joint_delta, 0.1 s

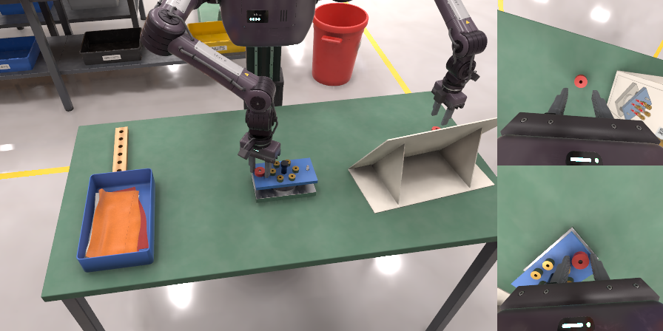R joints 93 14 -120 91 -61 2 16, 451 -38 949, 0 0 -100, -48 -88 0, 39. L joints 81 111 -114 95 -58 1 -1, 206 606 935, 0 0 -100, 96 28 0, 46. Torso joints 864. Base. Camera 1329 -88 1872, -70 1 -72, 3 100 -1

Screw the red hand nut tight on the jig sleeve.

R500500499502501495501461 B500500500
